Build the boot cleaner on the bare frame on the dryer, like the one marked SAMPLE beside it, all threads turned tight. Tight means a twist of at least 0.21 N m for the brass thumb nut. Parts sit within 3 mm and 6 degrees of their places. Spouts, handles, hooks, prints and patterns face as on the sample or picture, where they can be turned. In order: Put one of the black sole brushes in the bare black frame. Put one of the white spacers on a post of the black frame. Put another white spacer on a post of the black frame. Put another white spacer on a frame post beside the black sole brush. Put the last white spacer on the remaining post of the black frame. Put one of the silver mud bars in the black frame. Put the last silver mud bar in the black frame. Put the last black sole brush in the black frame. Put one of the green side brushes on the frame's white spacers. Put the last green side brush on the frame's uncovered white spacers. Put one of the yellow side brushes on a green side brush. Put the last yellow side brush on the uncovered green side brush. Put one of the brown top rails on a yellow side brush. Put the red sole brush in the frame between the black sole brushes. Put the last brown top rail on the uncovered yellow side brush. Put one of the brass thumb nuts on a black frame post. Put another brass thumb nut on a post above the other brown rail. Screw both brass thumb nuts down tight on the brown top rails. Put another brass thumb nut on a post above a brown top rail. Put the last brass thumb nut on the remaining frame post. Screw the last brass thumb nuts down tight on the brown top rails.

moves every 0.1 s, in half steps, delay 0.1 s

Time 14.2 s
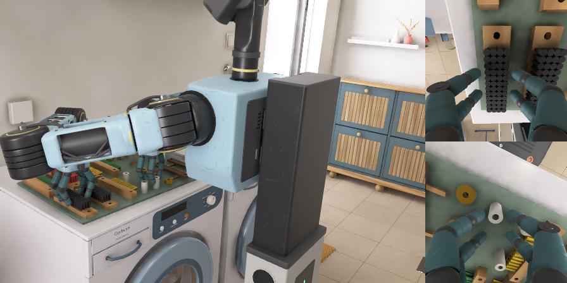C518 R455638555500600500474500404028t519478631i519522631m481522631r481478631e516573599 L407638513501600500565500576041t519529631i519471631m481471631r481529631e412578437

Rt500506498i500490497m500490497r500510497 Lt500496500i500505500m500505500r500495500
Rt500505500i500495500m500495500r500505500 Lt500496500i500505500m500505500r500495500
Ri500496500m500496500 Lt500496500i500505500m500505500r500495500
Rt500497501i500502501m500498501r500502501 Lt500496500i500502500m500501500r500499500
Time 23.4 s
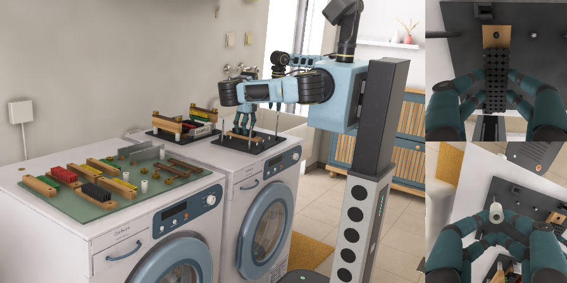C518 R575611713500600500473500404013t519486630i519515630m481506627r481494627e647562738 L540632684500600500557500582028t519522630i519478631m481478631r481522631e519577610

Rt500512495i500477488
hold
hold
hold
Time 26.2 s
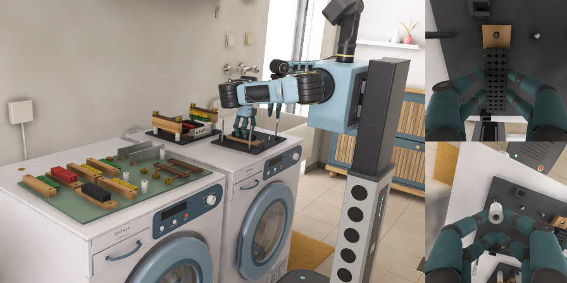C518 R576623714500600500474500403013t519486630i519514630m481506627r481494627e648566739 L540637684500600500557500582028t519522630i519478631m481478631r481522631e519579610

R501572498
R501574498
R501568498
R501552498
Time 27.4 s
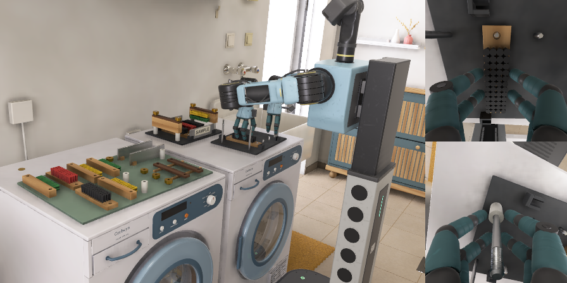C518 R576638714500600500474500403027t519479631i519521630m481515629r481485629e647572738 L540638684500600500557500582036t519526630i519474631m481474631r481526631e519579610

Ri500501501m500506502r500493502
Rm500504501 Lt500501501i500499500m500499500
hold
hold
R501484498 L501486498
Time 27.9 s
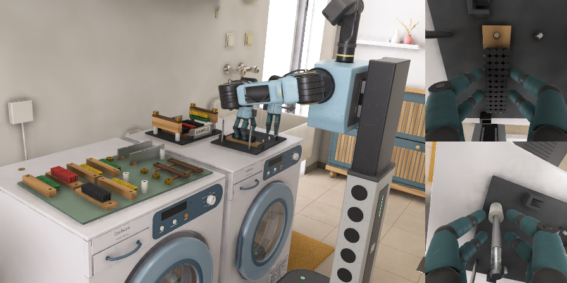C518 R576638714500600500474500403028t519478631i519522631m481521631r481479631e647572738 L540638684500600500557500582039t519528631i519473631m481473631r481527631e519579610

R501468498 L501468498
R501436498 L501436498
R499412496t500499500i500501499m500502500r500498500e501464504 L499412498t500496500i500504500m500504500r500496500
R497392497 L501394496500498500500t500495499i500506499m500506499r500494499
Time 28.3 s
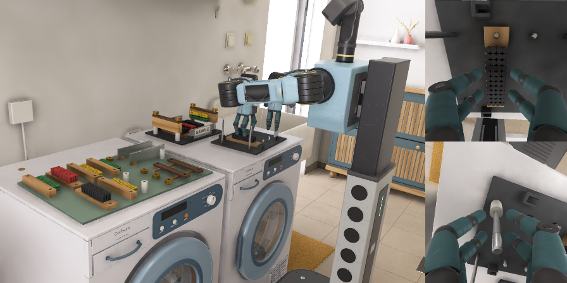C518 R576630714500600500474500403028t519478631i519522631m481522631r481478631e648569738 L540630684500600500557500582037t519527631i519473631m481473631r481527631e519576610

R491390498500502500500i500501500 L499392488500496500500t500496500i500504500m500504500r500497500
R469406501500508500500 L493408469500486500500t500495498i500507498m500507498r500493498
R445428503500514500500 L488432445500476500500t500499500i500501500m500501500r500499500
R416458505499520498500 L481462420498464501500t500501501i500499501m500499501r500501501
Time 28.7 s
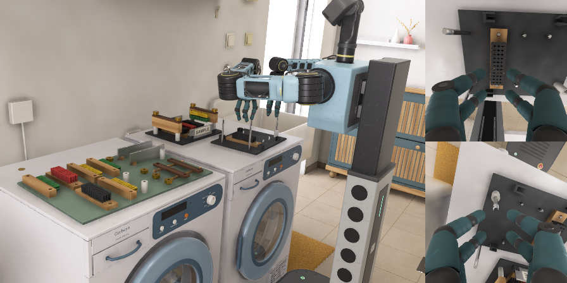C518 R570614715499600500469500405030t519477631i519523631m481523631r481477631e645563738 L539614679500600501550500587026t519522630i519479630m481479630r481521630e516570608

R398478506500524500500 L477482405500458500500t500502501
R390492507502526499500 L476494395498452499500
R386498508502528501500 L477498390499450498500i500499500
R386500510502528501500 L479500390498450499500
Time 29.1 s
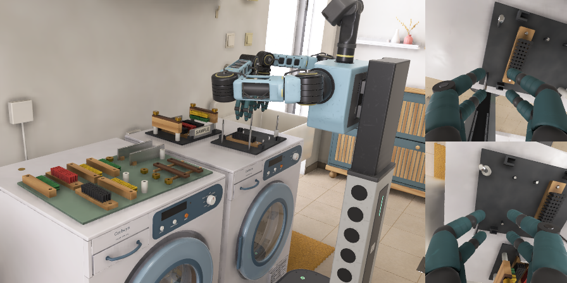C518 R555612716501600500458500409030t519477631i519523631m481523631r481477631e629562735 L535612665500600501529499596030t519523631i519477631m481477631r481523631e511570593

R386500510501528502500 L478502388498450499500
R387500512501528502500 L477502390498450501500
R391500511501528502500 L478502396498452501500
R409500509503522503500 L483502413498460501500
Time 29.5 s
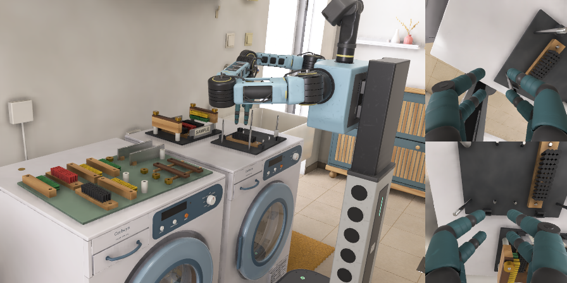C518 R537612718501600499444500417030t519477631i519523631m481523631r481477631e612562727 L532612648499600501502499600030t519523631i519477631m481477631r481523631e509570576

R433500507503516503500 L489500434498470499500
R462500505503510503500 L495500460498482499500
hold
hold
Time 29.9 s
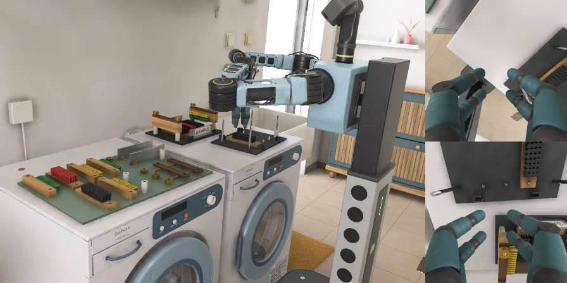C518 R528612719501600500438500421030t519477631i519523631m481523631r481477631e604562721 L530612639500600500489500599030t519523631i519477631m481477631r481523631e510570567

hold
hold
hold
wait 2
R505500503 L502500501
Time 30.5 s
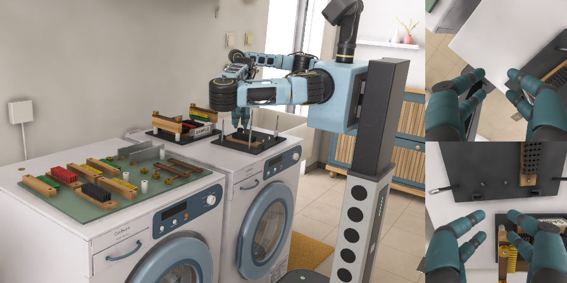C518 R527612719500600500438500421030t519477631i519523631m481523631r481477631e604562721 L530612639500600500489500599030t519523631i519477631m481477631r481523631e510570567

hold
hold
L504498501
R504498499
hold
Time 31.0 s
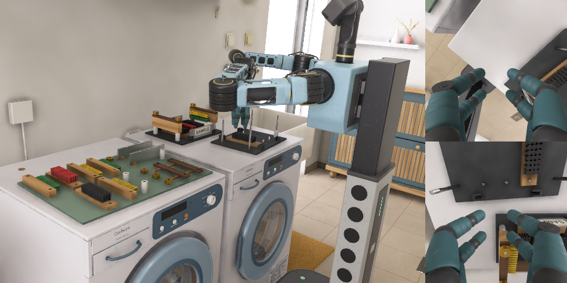C518 R528612719500600500438500421030t519477631i519523631m481523631r481477631e605562721 L530612640500600500489500599030t519523631i519477631m481477631r481523631e510570567

hold
B500501500
B500505500
B500513500
B500522500
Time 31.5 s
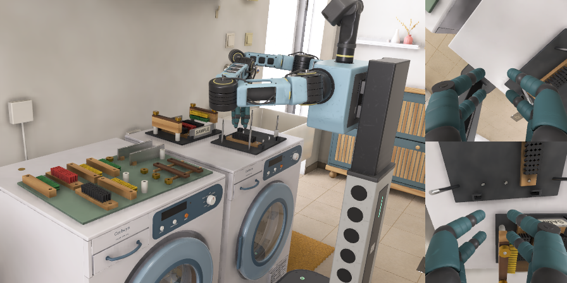C518 R527612718500600500438500421030t519477631i519523631m481523631r481477631e603562719 L529612639500600499489501599030t519523631i519477631m481477631r481523631e509570566

B500530500
B500537500
L498500494 B500544500
B500550500
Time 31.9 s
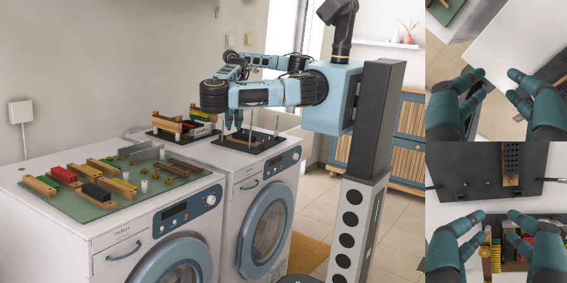C518 R516612704500600500438500421030t519477631i519523631m481523631r481477631e594562708 L518612625500600499489501599030t519523631i519477631m481477631r481523631e500570554

B500555500
B500559500
B500563500
B500566500
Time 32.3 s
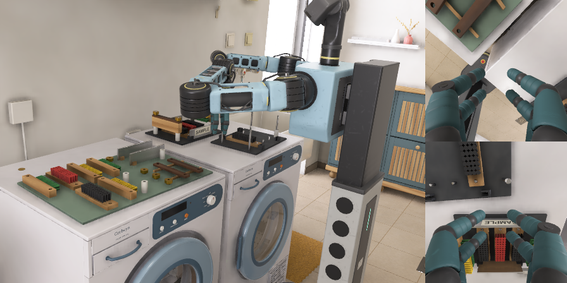C518 R500612685500600500438500421030t519477631i519523631m481523631r481477631e579562689 L503612605500600500489500599030t519523631i519477631m481477631r481523631e485570535

B500568500
B500569500
B500569500
B500568500
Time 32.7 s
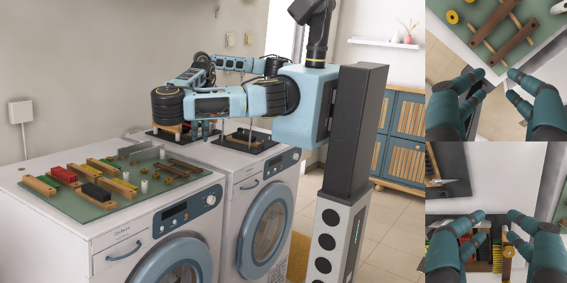C518 R485612665500600500438500421030t519477631i519523631m481523631r481477631e562562667 L487612585500600500489500599030t519523631i519477631m481477631r481523631e467570513

B500566501
B500564501
B500560500
B501555500
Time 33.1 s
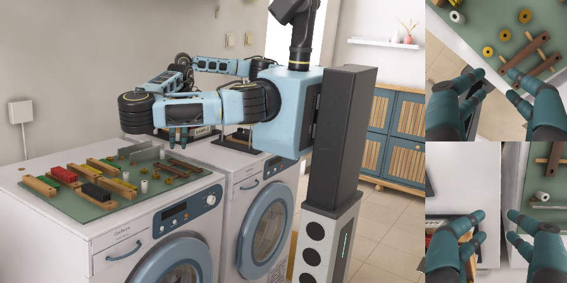C518 R468612644500600500438500421030t519477631i519523631m481523631r481477631e545562646 L471612564500600500488500599030t519523631i519477631m481477631r481523631e451570492

B501550500
B500544500
B500538500
B500530500
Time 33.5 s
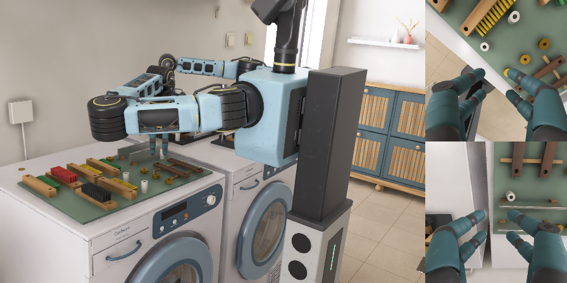C518 R456612629500600500438500421030t519477631i519523631m481523631r481477631e534562631 L459613549500600500488500599030t519523631i519477631m481477631r481523631e439570478

B500523500
B500515500
B500507500
hold
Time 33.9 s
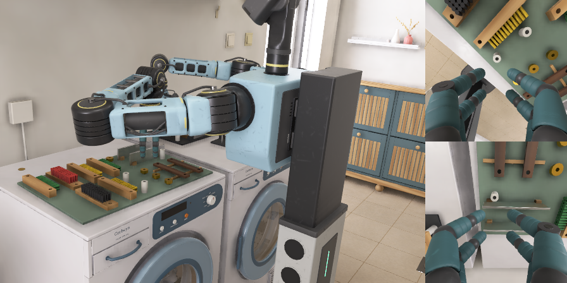C518 R452612623500600500438500421030t519477631i519523631m481523631r481477631e529562626 L455612544500600500488500599030t519523631i519477631m481477631r481523631e435570472

hold
R509514504 L509514504
R509532504 L511532503
R509562504500498500500 L511562503500498500500
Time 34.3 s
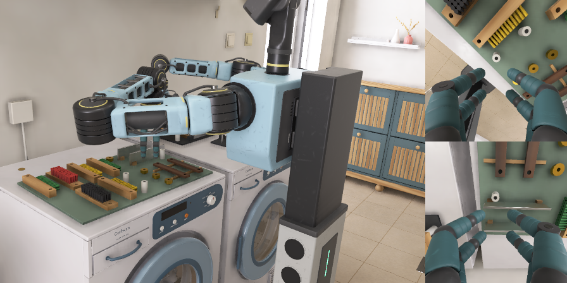C518 R453614624500600500438500421030t519477631i519523631m481523631r481477631e530562626 L456614545500600499488501599030t519523631i519477631m481477631r481523631e435571472

R507582502 L507582504
R504582501 L505582503
R504566501 L504566501
R504540499 L504538499
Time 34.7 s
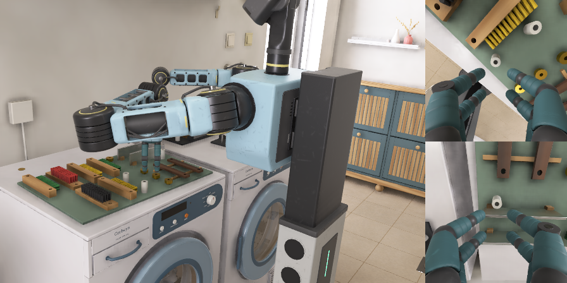C518 R454628625500600500439500421030t519477631i519523631m481523631r481477631e530568626 L456628545500600499488501599030t519523631i519477631m481477631r481523631e436576472

hold
L502504499
hold
hold
hold
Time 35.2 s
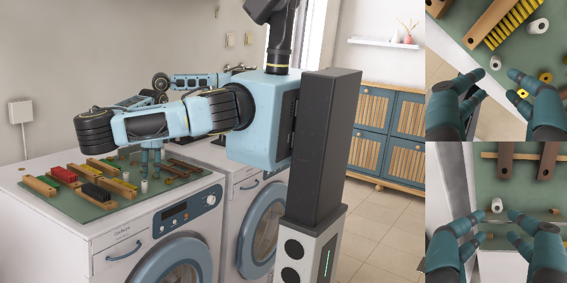C518 R454629625500600500439500421030t519477631i519523631m481523631r481477631e531569626 L456629545500600500488500599030t519523631i519477631m481477631r481523631e436577472

hold
R499498498 L501498498
hold
hold
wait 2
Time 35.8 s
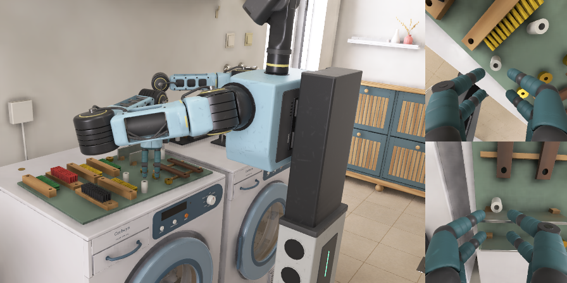C518 R453629625500600500439500421030t519477631i519523631m481523631r481477631e530569626 L456629545500600500488500599030t519523631i519477631m481477631r481523631e436577472

R503506497 L501508498
R503516497 L501518498
R503534497 L501534498
R504546499 L501546498
R504546499 L502546499
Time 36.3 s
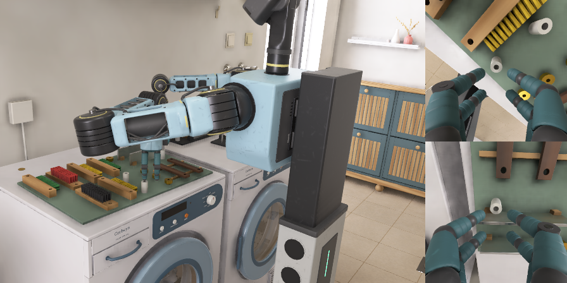C518 R453633624500600500439500421030t519477631i519523631m481523631r481477631e530571626 L456633545500600499488501599030t519523631i519477631m481477631r481523631e436578471

R502536499 L502538499
R504522499 L502522499
hold
hold
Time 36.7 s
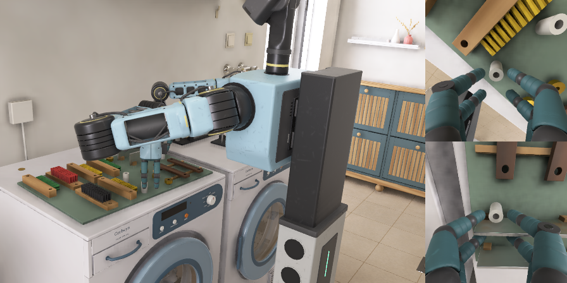C518 R453638624500600500439500421030t519477631i519523631m481523631r481477631e530573625 L456638545500600499488501599030t519523631i519477631m481477631r481523631e437580471

Rt500505500i500494500m500495500r500506500 Lt500494500i500506500m500507500r500493500
Rt500511500i500488500m500489500r500512500 Li500505500m500505500r500495500
Rt500511500 Lt500495499i500508498m500508498r500492498
Rt500501500i500496499m500497500r500503499 Lt500496500i500504500m500505500r500495500
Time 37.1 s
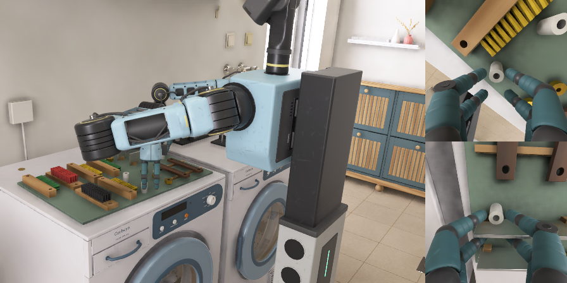C518 R453638624500600500439500421017t519484631i519517631m481517631r481484631e530573625 L456638545500600500488500599021t519518631i519481631m481481631r481519631e437580471

R502498499t500505497i500489495m500492497r500509496 Lt500495500i500504500m500505500r500495500
Rt500511495i500480491m500485493r500515492 Lt500501501i500498501
Rt500514494i500479490m500482491r500518491 Lt500498499i500503499m500503499r500497499
Rt500515494i500478490m500486493r500514493 Lt500493497i500513496m500510496r500490496
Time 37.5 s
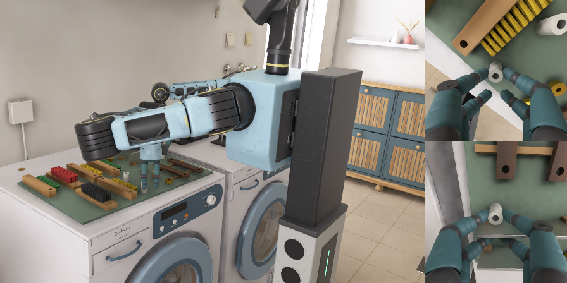C518 R453638624500600500439500421013t519485630i519514631m481507627r481495627e530573625 L456638545500600500488500599019t519517631i519482631m481487631r481513631e437580471

Lt500486494i500521491m500518491r500482491
Rr500511495 Lt500485494i500522490m500518491r500482491
Lt500485494i500522490m500514493r500486493
hold
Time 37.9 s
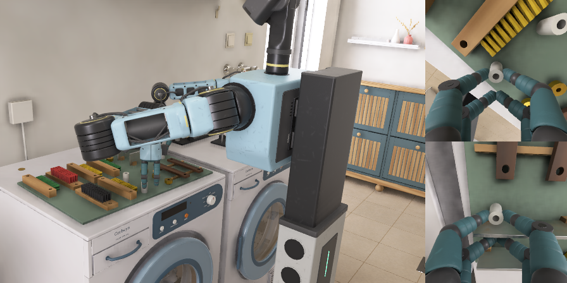C518 R453638624500600500439500421013t519485630i519514631m481506627r481495627e530573625 L456638545500600500488500599014t519514630i519485631m481494628r481506628e437580471

hold
R502488499 L502488499
R502472499 L502472499
R502446499 L502446499
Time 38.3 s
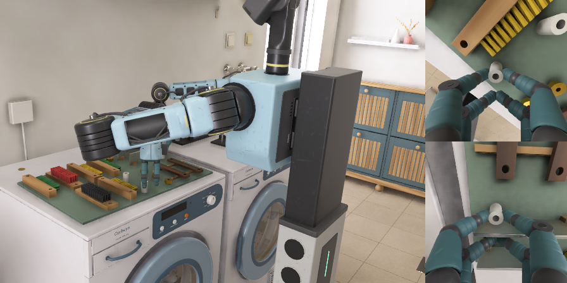C518 R453637624500600500439500421013t519485630i519514631m481507627r481495627e530573625 L456637545500600499488501599013t518514630i519485631m481495628r481506628e437580471

R504422501 L504422501
R512404505 L509404508
R523396514 L518396520
R540398530 L536398538
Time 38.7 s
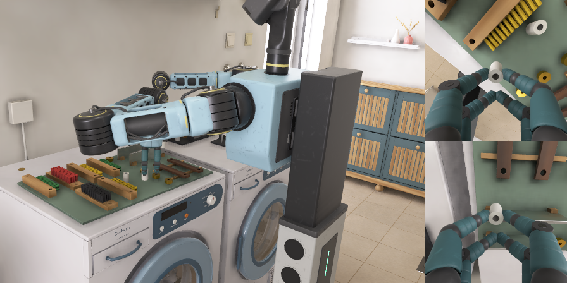C518 R455621625500600500439500421013t519485630i519514631m481507627r481495627e532567627 L457621546500600500488500599013t518514630i519485631m481495628r481506628e435575473

R559406546 L552404558500502500500e489462586
R575420560500502500500 L567420574e496462609
R588438568 L577438586e506452621
R594460573 L582460589e513456619
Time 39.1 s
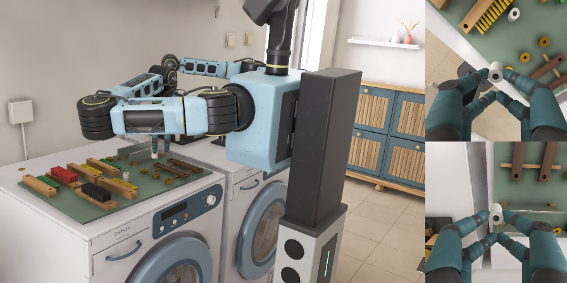C518 R466609635499600500438500421013t519486630i519514631m481507627r481495627e542561634 L467609558500600499488500599013t518514630i519485631m481495628r481506628e434569489

R593480569 L579480588e522468614
R577492557 L567492572e524484591
R556496542 L548498553e521498567
R532498524 L527500530e512498536
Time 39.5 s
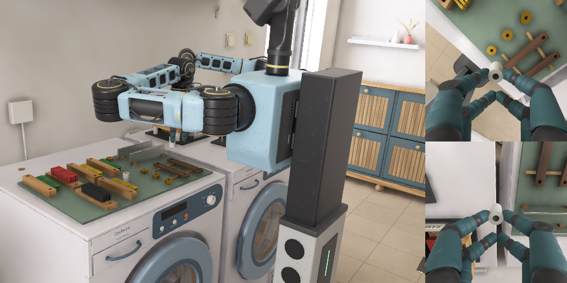C518 R478607644499600500438499421013t519485630i519514631m481507627r481495627e554561640 L478607570500600499488501599013t518514630i519485631m481495628r481506628e438565505

Le507500519
hold
L501498498
hold
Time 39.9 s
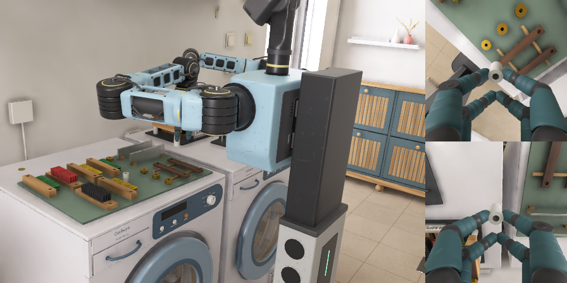C518 R479607645499600500438500421013t519486630i519515631m481507627r481495627e555561640 L478607571500600500488500599013t518514630i519485631m481495628r481506628e439565507

hold
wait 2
R501498496 L498500494
hold
hold
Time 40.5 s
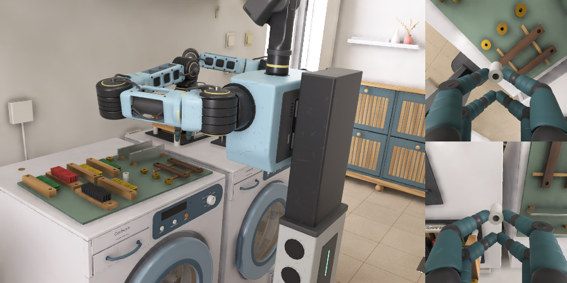C518 R479607645500600500438500421013t519486630i519514631m481507627r481495627e555561640 L478607571500600500488500599013t518514630i519485631m481495628r481506628e439565507

R501498496
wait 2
B500499500
B500494500
B500486500
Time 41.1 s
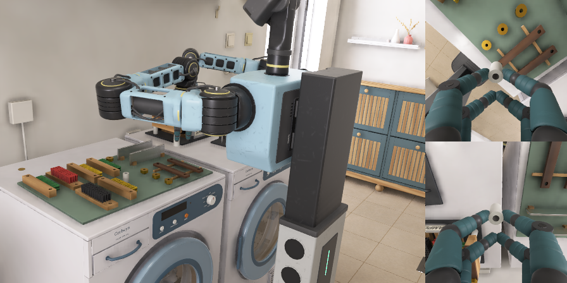C518 R479607645500600500438500421013t519486630i519515631m481507627r481495627e556561641 L478607571500600500488500599013t518514630i519485631m481495628r481506628e439565507

B500476500
B500468500
Lt500487495i500523489 B500461499
B500455499
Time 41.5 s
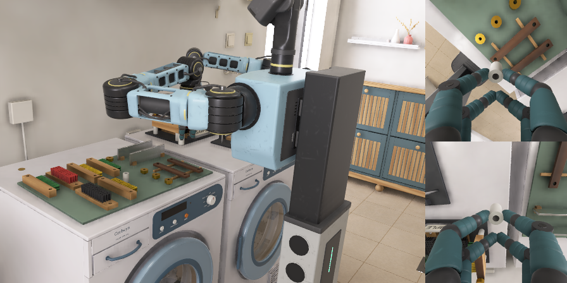C518 R487607655500600500438500421013t519486630i519514631m481507627r481495627e563561650 L486607581500600500488500599013t518514630i519485631m481495628r481506628e446565517

B500449499
B500444500
B500440499
B500436499
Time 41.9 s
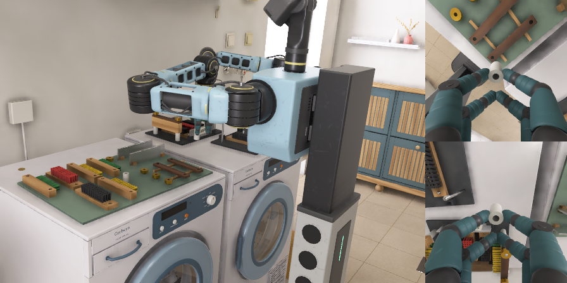C518 R501607673500600500438500422013t519486630i519515631m481507627r481495627e577561668 L500607598500600500489500599013t518514630i519485631m481495628r481506628e460565535

B500433499
B500432500
B500432499
B500433499
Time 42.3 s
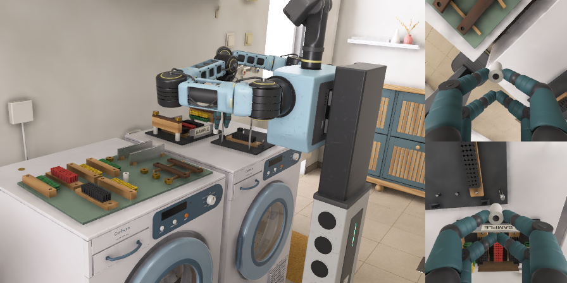C518 R516607692500600500438500422013t519486630i519514631m481507627r481495627e595561690 L515607618500600500489500599013t518514630i519485631m481495628r481506628e478565557

B500434499
B500436499
B500440499
B500445500
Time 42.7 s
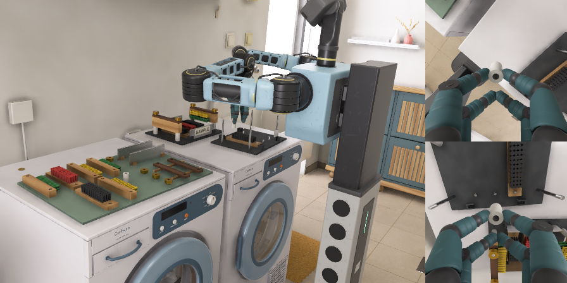C518 R534607714500600500438500422013t519486630i519514631m481507627r481495627e612561711 L532607639500600500489500599013t518514630i519485631m481495628r481506628e494565578

B500450500
B500456499
B500463499
B500471500
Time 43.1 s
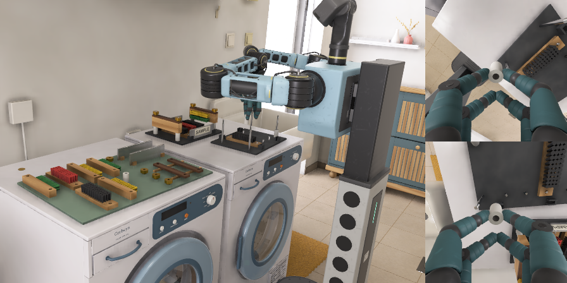C518 R546607730499600500437500422013t519486630i519514631m481507627r481495627e624561725 L545607655500600500489500599013t518514630i519485631m481495628r481506628e506565593

B500478500
B500486500
hold
hold
